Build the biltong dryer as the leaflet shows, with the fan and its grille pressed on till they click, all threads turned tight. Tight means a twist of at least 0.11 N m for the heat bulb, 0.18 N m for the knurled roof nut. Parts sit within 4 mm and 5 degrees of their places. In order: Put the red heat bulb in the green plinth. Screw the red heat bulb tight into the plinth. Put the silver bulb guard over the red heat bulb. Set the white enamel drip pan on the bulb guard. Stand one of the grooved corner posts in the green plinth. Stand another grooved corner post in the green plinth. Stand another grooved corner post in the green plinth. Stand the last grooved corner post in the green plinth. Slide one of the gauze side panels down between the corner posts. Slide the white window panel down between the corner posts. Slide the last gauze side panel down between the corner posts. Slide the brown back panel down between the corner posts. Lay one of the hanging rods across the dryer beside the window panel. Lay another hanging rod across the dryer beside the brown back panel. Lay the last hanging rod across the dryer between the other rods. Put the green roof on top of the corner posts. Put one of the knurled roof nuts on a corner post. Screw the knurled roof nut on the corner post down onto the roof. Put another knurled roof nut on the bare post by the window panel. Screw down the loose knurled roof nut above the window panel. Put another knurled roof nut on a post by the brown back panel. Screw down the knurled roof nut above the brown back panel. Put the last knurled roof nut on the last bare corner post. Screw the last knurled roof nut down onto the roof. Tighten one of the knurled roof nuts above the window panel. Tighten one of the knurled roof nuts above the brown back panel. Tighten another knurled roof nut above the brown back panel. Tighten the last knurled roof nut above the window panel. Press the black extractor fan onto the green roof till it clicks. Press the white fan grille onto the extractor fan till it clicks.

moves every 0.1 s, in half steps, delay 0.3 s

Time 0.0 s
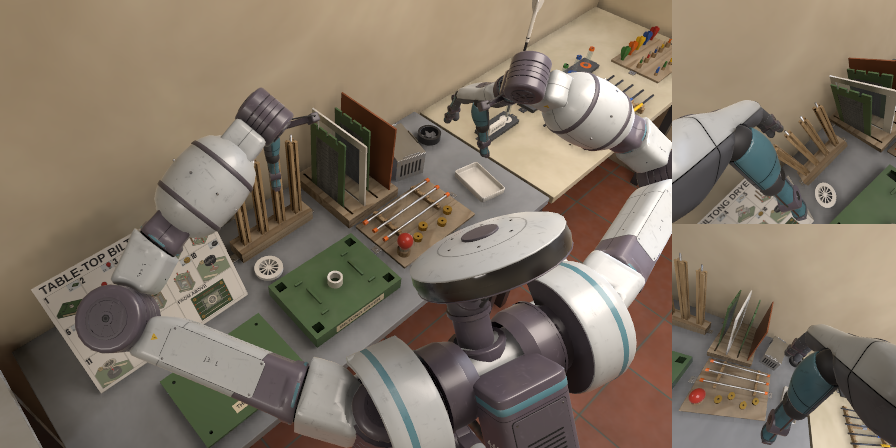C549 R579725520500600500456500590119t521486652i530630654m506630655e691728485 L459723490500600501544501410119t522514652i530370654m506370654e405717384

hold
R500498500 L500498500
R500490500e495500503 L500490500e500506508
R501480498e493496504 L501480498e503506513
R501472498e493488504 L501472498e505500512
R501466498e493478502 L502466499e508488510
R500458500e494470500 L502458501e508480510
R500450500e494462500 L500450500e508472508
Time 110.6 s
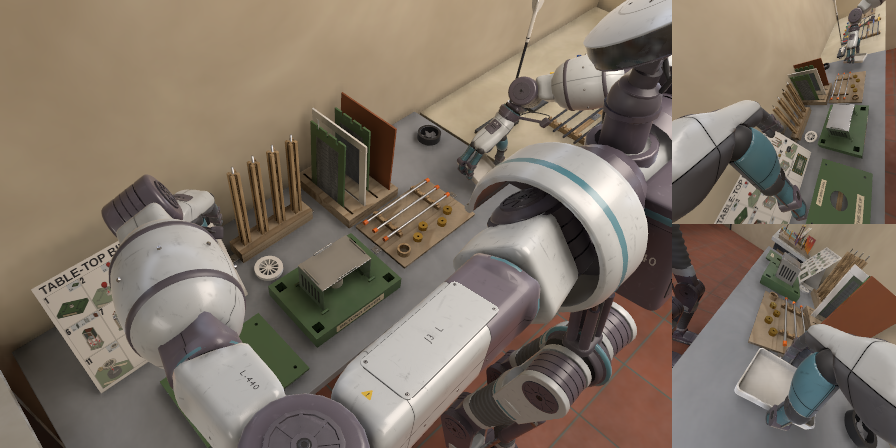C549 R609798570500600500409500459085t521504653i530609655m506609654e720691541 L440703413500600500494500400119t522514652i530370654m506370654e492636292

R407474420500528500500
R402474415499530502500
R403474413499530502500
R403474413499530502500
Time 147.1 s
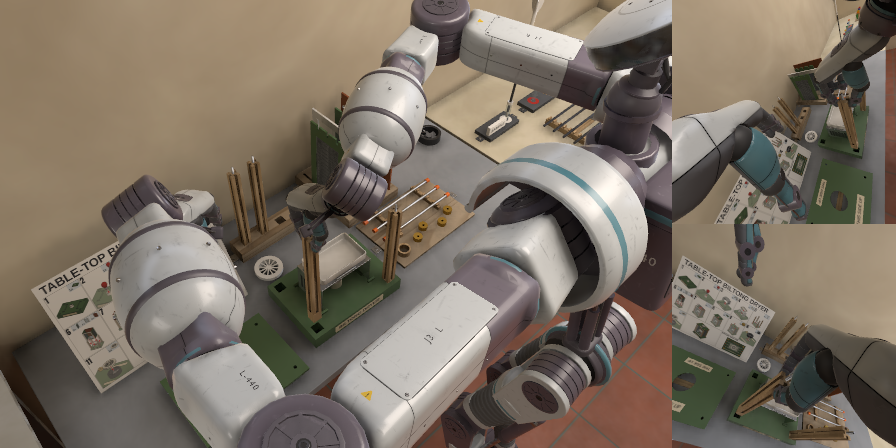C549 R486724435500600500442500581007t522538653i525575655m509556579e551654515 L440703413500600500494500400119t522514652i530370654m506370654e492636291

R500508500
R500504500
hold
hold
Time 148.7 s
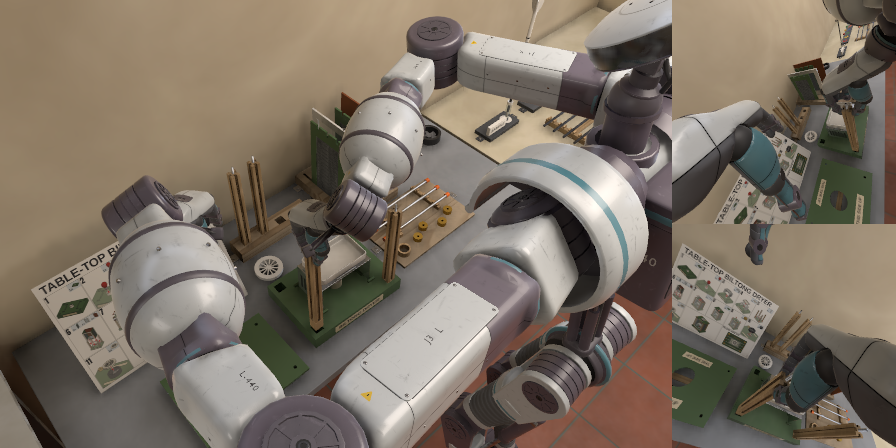C549 R487733434501600502442498581007t522538653i525575655m509556579e551667514 L440703413500600500494500400119t522514652i530370654m506370654e492636292

hold
Rt505520494
hold
hold
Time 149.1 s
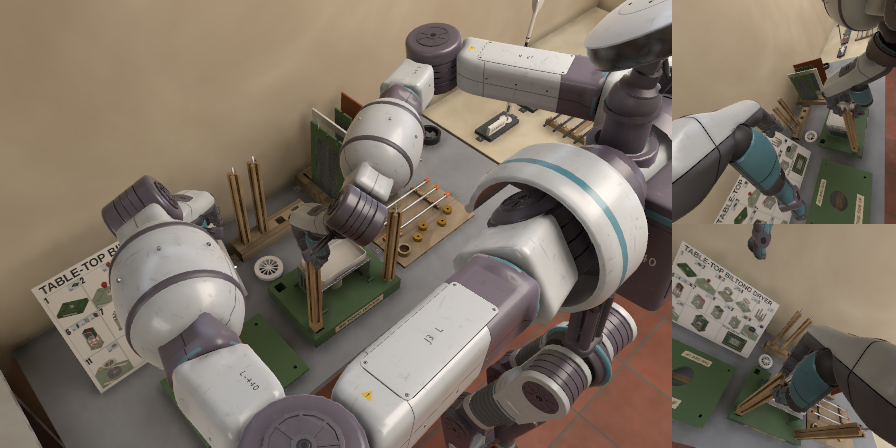C549 R487735434500600503441498581007t522538653i525575655m509556579e551671514 L440703413500600500494500400119t522514652i530370654m506370654e492636292

hold
R502502499
hold
R502504499
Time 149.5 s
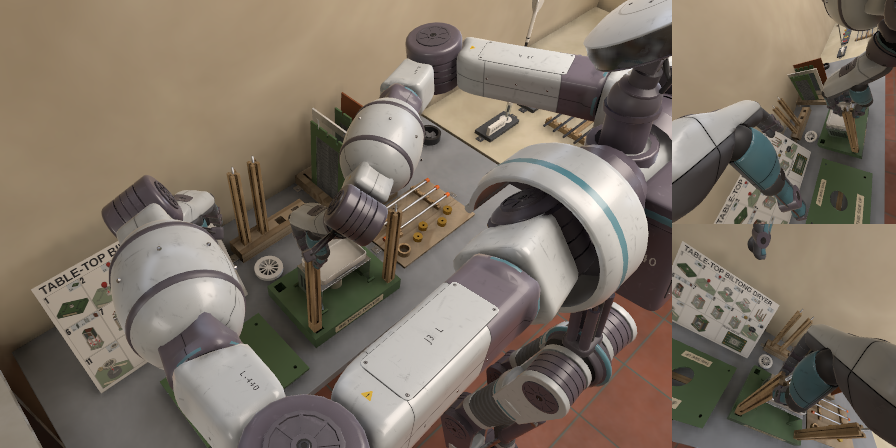C549 R487735434500600503441498581007t524538653i525575655m509556579e551671514 L440703413500600500494500400119t522514652i530370654m506370654e492636292

R502506501
R502508501
R502510501
R501512498e502522499
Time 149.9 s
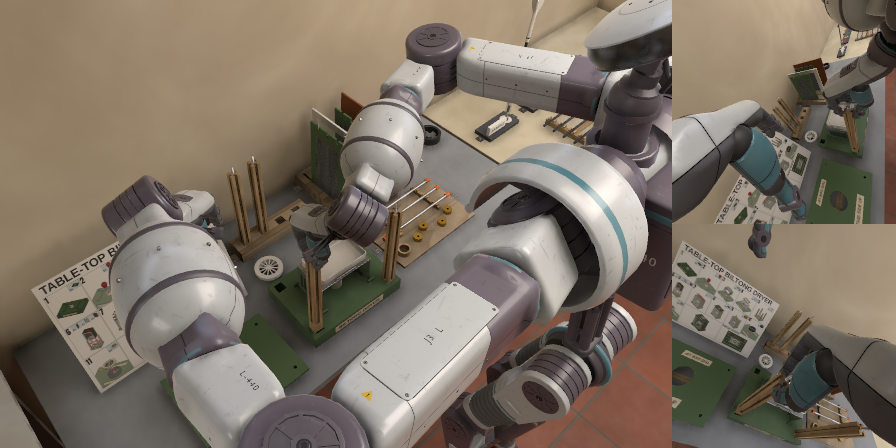C549 R487735434500600503441498581007t524538653i525575655m509556579e551671514 L440703413500600500494500400119t522514652i530370654m506370654e492636292

R500500500e500500500
hold
hold
hold
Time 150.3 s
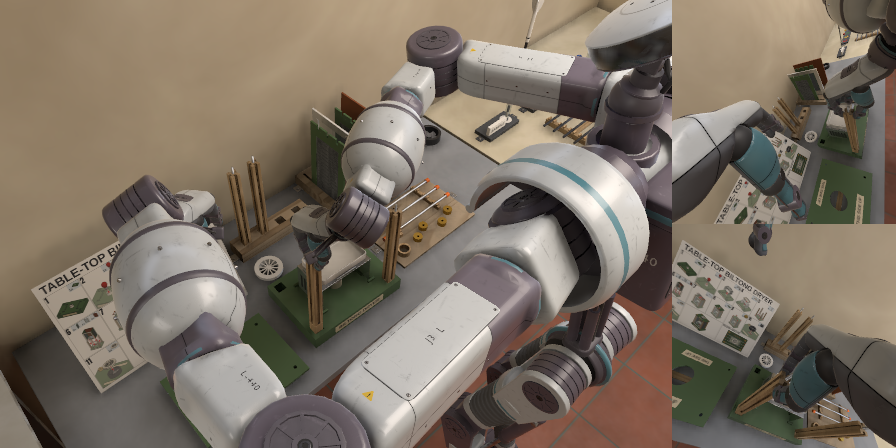C549 R487736434500600503442498581007t524538653i525575655m509556579e551672514 L441703413500600500494500400119t522514652i530370654m506370654e492636292

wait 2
Rt502519494
R500498500
hold
R501496498
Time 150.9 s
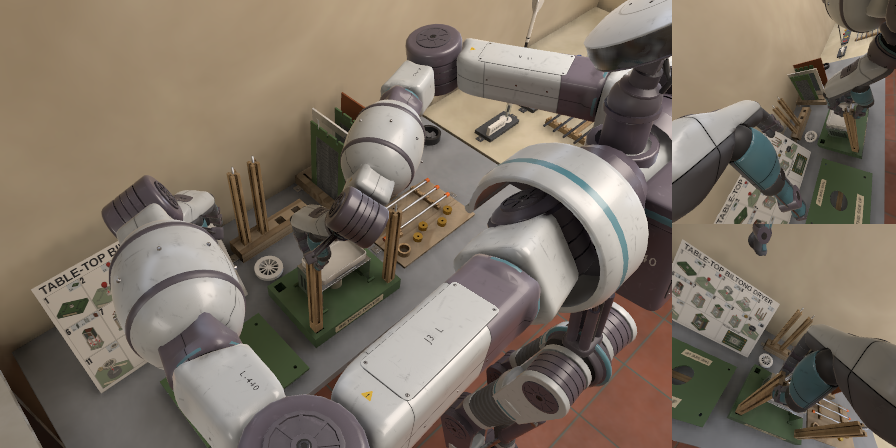C549 R487736434500600503441498581007t524538653i525575655m509556579e551671514 L440703413500600500494500400119t522514652i530370654m506370654e492636292

hold
R503498497
hold
R502504499
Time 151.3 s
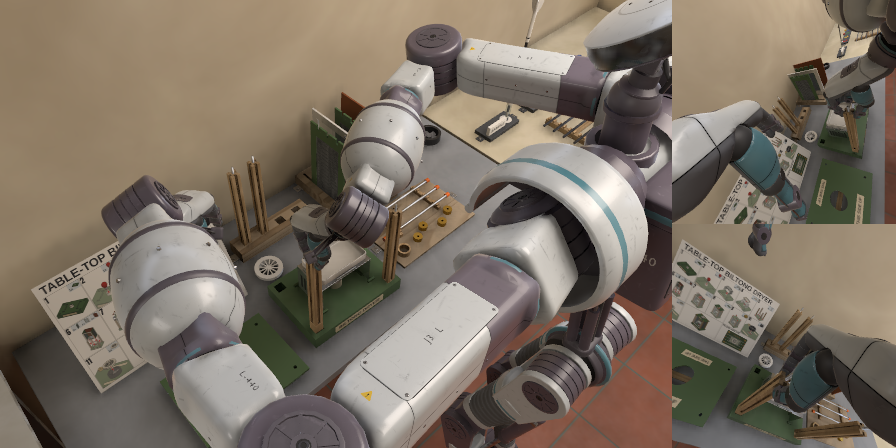C549 R487736434500600503442498581007t524538653i525575655m509556579e551671514 L440703413500600500494500400119t522514652i530370654m506370654e492636292

R501506498
R501510498e501514498
R500512500e502526499
R502516501e506536500
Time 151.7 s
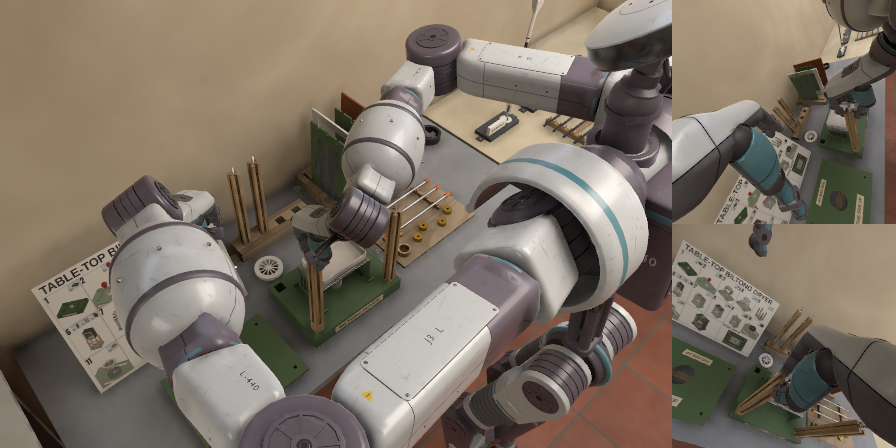C549 R488736433500600503441498581007t524538653i525575655m509556579e551672513 L440703413500600500494500400119t522514652i530370654m506370654e492636291

R500520500e507540498
R498500499e498490499
hold
R498496499
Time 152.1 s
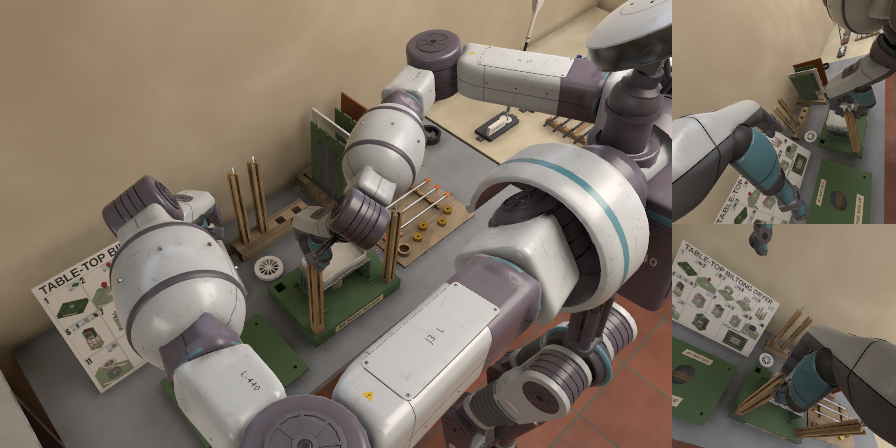C549 R488736433500600503442498581007t524538653i525575655m509556579e552675513 L441703413500600500494500400119t522514652i530370654m506370654e492636292

hold
hold
hold
hold
